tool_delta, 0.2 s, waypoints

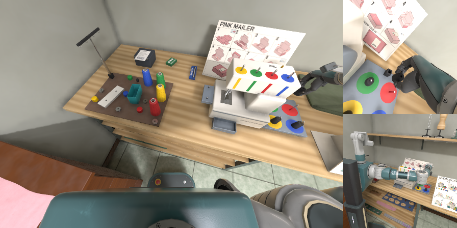R 613 410 377, 0 100 0, 29 0 96, 19, tips 15 28 124, 24 61 125, 6 63 125, -10 43 56, -22 41 51. Base. Head 0 59. Camera 542, 0 86 52, 100 0 0

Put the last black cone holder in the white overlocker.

R476481513500500505485t502514496i499493498m500494497r500500500l500500500 B500500500
